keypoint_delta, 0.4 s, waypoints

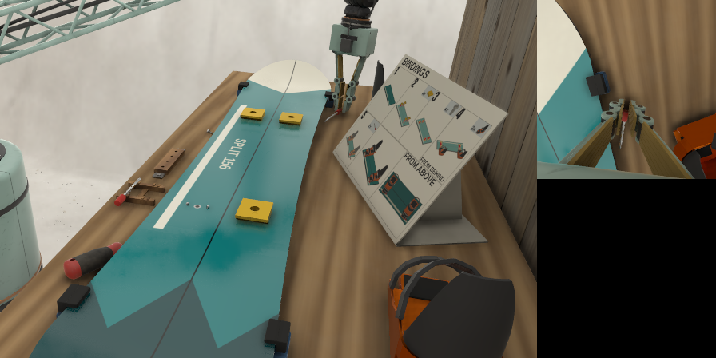R 269 486 1501, -4 100 -6, 86 0 -51, 12. Base. Camera 483, 3 46 89, 100 -7 0

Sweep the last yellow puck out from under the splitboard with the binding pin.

R491501499511500497487500505 B500500500
